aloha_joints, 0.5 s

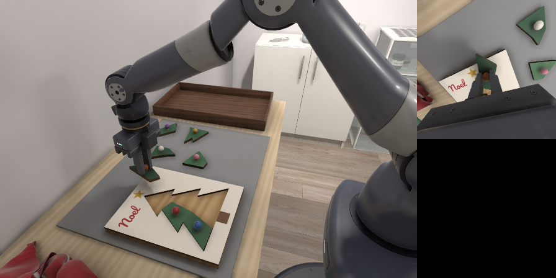R joints -6 55 61 0 63 11, 627 64 83, 0 0 -100, -8 -100 0, 17. Torso joints 474. Base. Camera 258 456 511, 35 -75 -56, -91 -41 -2
[-0.113, 0.959, 1.070, -0.003, 1.108, 0.194, 0.15, 0.474, 0.000, 0.000, 0.000]

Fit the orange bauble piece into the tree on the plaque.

[-0.115, 0.808, 1.364, -0.003, 0.964, 1.003, 0.12, 0.474, 0.000, 0.000, 0.000]
